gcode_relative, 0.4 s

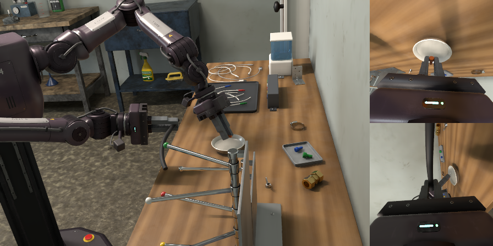R 452 399 135, 52 85 -13, -18 -4 -98, 11. L 474 563 46, 51 9 -85, -25 97 -5, 13. Camera 1297 -63 612, -77 45 -44, 55 83 -11

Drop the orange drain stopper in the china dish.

T1 G91 G1 X0.0 Y0.5 Z-0.2 A0.0 B0.0 C0.0 S0.0
T2 G91 G1 X-0.2 Y0.2 Z-20.2 A0.2 B-0.3 C0.1 S27.6
